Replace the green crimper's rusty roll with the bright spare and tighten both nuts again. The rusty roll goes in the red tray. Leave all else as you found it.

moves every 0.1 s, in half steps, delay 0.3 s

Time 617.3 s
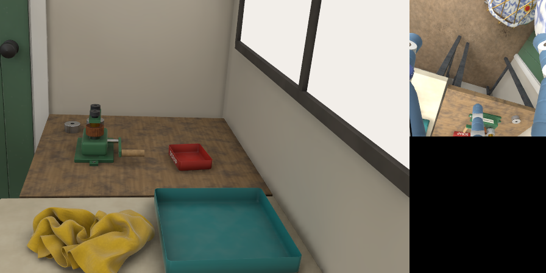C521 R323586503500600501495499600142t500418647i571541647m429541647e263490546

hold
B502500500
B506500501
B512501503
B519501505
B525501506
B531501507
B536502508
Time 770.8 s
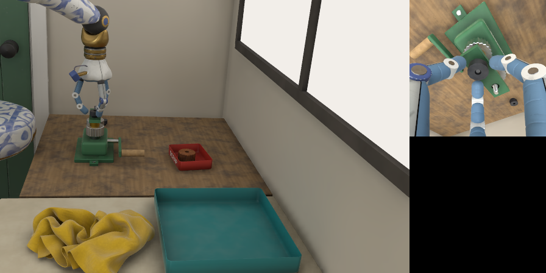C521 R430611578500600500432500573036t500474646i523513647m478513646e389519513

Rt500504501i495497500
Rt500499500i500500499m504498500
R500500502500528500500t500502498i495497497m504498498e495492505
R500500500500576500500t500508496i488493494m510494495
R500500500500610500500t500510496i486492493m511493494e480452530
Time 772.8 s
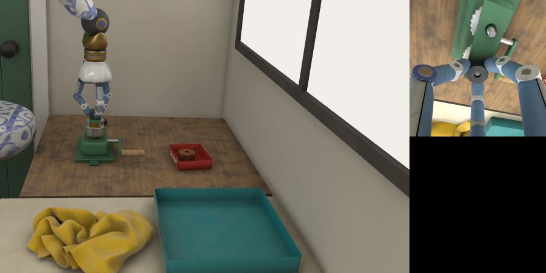C521 R430612578500600500599500485022t500481646i517509646m483509646e378499541

R500498500502622500500
R500498500500622498500
R500498500500624498500t500507497i487496495m511492494e492494519
R500498500500624500500t500509496i486495494m513491493
R500498500502624500500t500510495i484494492m515490492
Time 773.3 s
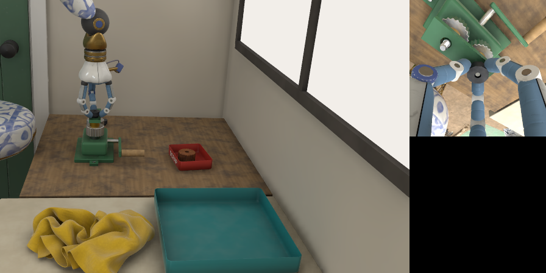C521 R430612578500600500530500405022t500481646i516509646m483510646e375496551

R500498500500624500500t500509496i485495493m513490493
R500498500500596500500i485497493m511489493
R500498500500550500500t500509496i482498492m511486492
Rt500511495i479498491m512483491
Rm512482491
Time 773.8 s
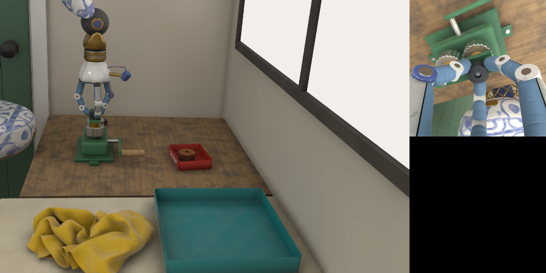C521 R430612578500600500429500430023t500482645i518507646m485513646e374495556

hold
R500498502500508500500m511481491
R500498502500522500500
R500498500500530500500
R500498500500534500500i481496491m510480491e493498527
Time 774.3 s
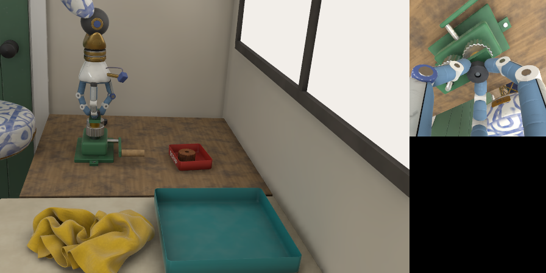C521 R430612578500600500420500439022t500481646i516509646m486513646e374494557

R500498500500536500500e488496549
R500498502500536500500e487498557
R502498502500536500500m509479490e489500557
R502498502500530500500e490502551
R502498500500518500500
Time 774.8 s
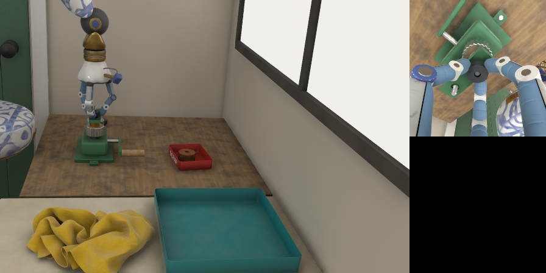C521 R430612578500600500408500460022t500481646i516509646m486513646e372494563

R502498500
Ri481498491m508478490
hold
Rt500508497i489497496m508490495
Rt500501499i498500499m501498499
Rt500499500i501500500m499500500
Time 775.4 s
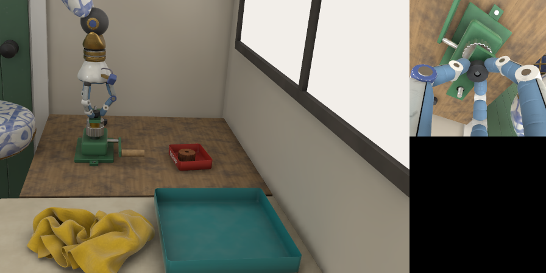C521 R429612578500600500402500478022t500480646i516509646m487513646e370494572

Rt500498500i500501500m498499500
Rt500498500i501501500m498499500
Rt500497500m497499500
Ri503502499m496500499
Ri502501499
Ri502501500m498501500
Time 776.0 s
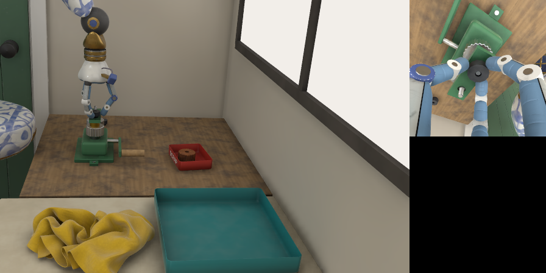C521 R430612578500600500402500479028t500478646i519510647m485515646e370494572

Rt500499500i502502500m497499501
R500490500
R500468500t500499500m497498500e476494501
R499450512500490500500t500497500i502502500m496500500e466492500
R495450542500466500500e468492498
R492462572500446500500
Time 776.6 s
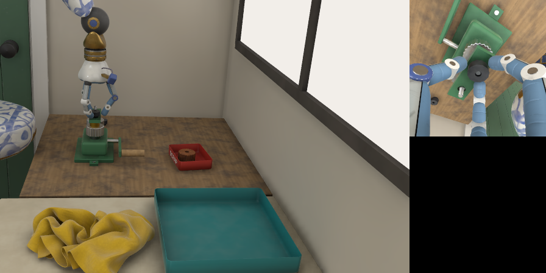C521 R430612578500600500402500479034t500475646i522512646m480514646e370494572

R491480598500438500500
R489494609500436500500
R489504613500436500500
R487510613500436500500
R487518613500436500500
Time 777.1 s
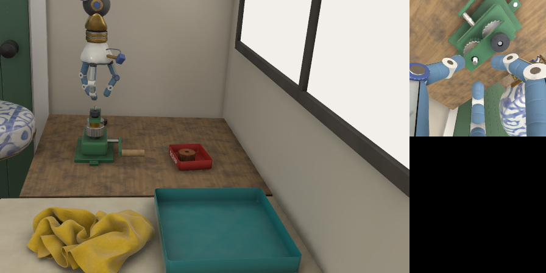C521 R428601591500600500414500449040t500472646i524514646m476514646e364493573

R487528609502436500500
R489540608502436500500
R490550602502436500500
R491562594502436500500
R491574577502436500500
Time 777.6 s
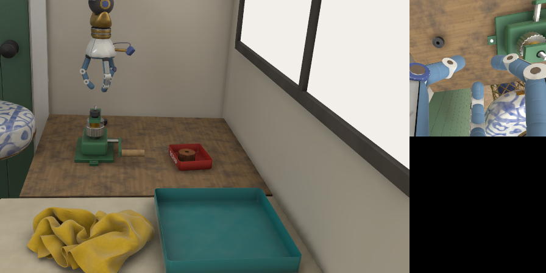C521 R425605621500600499457499410040t500472646i524514646m476514646e368496585

R496578554502436498500
R498570532502436498500
R500556516502436500500
R502538504502448500500
R500518500500470500500
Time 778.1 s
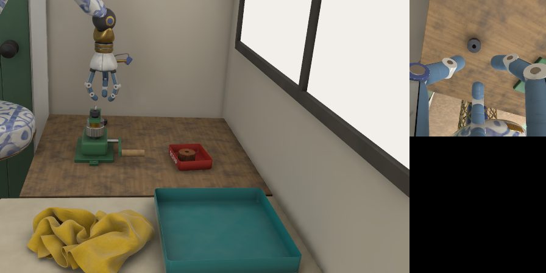C521 R423622642500600499514499401040t500472646i524514646m476514646e378506600

hold
hold
hold
R501520494
R499540490
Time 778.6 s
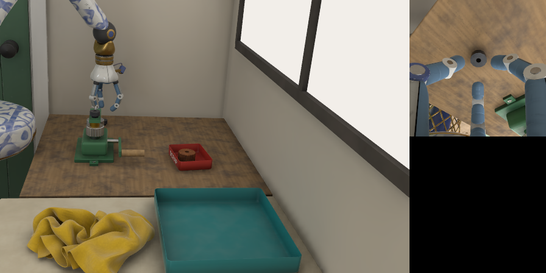C521 R423630645500600499549499413040t500472646i524514646m476514646e383510603

R499546492502500500500
R500540496t500502500i498499500m501499500
R500530498t500504500i496498500m503498500
R500522500
R500510500t500504500i496498500m503498500
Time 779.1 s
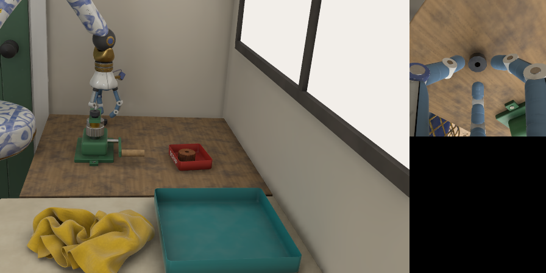C521 R423636643500600500549500413040t500472646i524514646m476514646e385513604

Rt500504500i496498500m503498500
Rt500504500i497498500m503498500
Rt500504500i496498500m503498500
Rt500504500i496498500m503498500
Rt500501500i500499500m501500500
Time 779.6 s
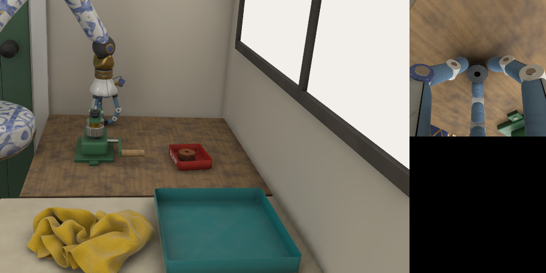C521 R423641643500600500549500413031t500477646i520512646m479512646e387515606

Rt500505498i493496497m507496497
Rt500510495i487492493m513492493
Rt500514493i483490490m517490491
hold
R500492500
R500478500
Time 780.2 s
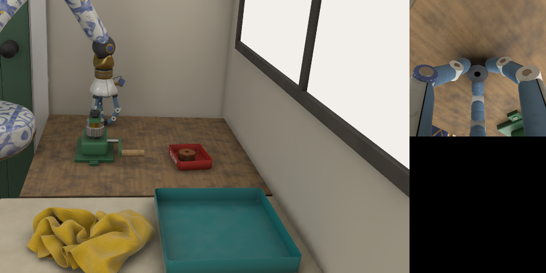C521 R423641643500600500549500413023t500481646i516510646m483510646e387515606

R500454496500482500500
R499426490500450500500
R501406478498424500500
R503396460498416498500
R507400442498414500500
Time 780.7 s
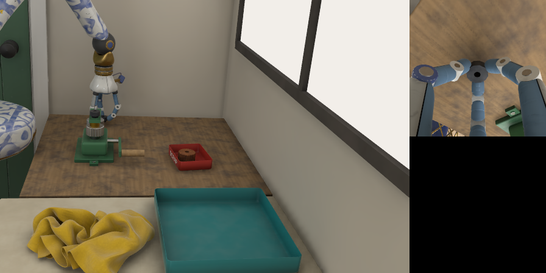C521 R423637643500600500552500415022t500481646i516510646m483510646e385513604

R507412422498414500500
R509428406498414502500
R508442394498414502500
R509458388498414502500
R511472385498414500500
